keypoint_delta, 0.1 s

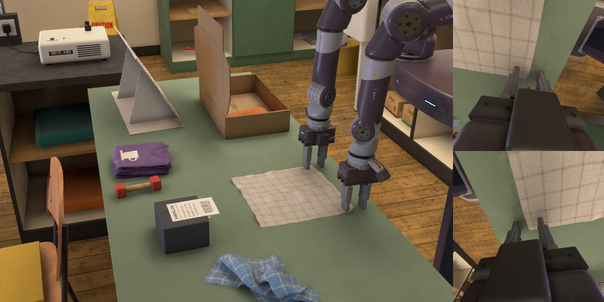R 253 799 1437, -4 100 -1, -95 -4 -32, 38. L 328 801 1216, -3 100 -1, 96 4 26, 38. Base. Camera 815, 0 47 89, 100 1 0

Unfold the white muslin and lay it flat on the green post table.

R501502499 L501502501 B500500500
